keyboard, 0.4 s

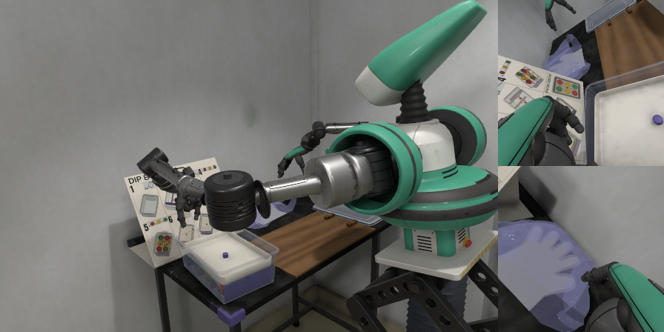R 161 402 1394, -1 100 -1, -86 -1 50, 96, tips 15 -12 123, 21 106 124, 4 106 125, -12 107 122, -28 102 103. L -195 392 960, 0 100 -1, -49 -1 -87, 26, tips 15 -18 124, 15 -75 126, 7 -43 75, -10 -40 66, -21 -39 59. Base. Camera 1341, -1 24 97, 100 5 0

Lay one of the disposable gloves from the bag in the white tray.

R> a56 f31 w55 L> d53 f4 w74 e2
